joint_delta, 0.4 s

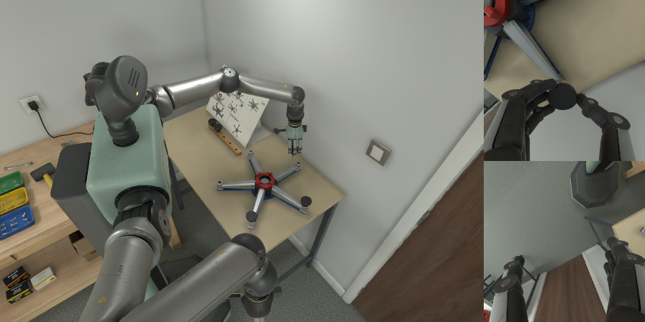R joints 15 122 -12 140 -68 23 53, 308 -411 327, 0 0 -100, 10 100 0, 126, tips 0 -75 145, 23 74 147, 0 74 147, -23 74 147. L joints 90 26 -111 49 -68 14 10, 698 297 143, 8 -5 -100, 27 96 -2, 41, tips 0 27 144, 23 -21 145, 0 -32 147, -23 -22 145. Torso joints 881. Base. Camera 226 -628 1165, 15 65 -74, 97 -23 -1

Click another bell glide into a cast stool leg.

R503501500502500502501500 L471357367283546667496485t500472488i500513496m500526493r500513496 B500500500
